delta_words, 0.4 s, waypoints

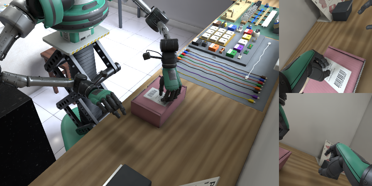R -60 646 604, 63 61 -48, 38 -79 -49, 32, tips 15 14 125, 15 79 126, 6 43 74, -10 40 66, -22 40 59. L 113 680 742, -19 97 16, -36 -22 91, 13, tips 15 -33 124, 21 -61 126, 4 -60 125, -12 -62 122, -28 -63 109. Base. Camera 1535, 1 67 75, 100 -2 0

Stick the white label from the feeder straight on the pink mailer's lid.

R right 1 down 1 near 1 tipaway 0 open 1t500500500i500500500m500500499r500500500l500500499 L up 6 away 2 tipaway 1 tipleft 1 open 13t500499500i500499501m499475507r499499500l500499500 B500500500
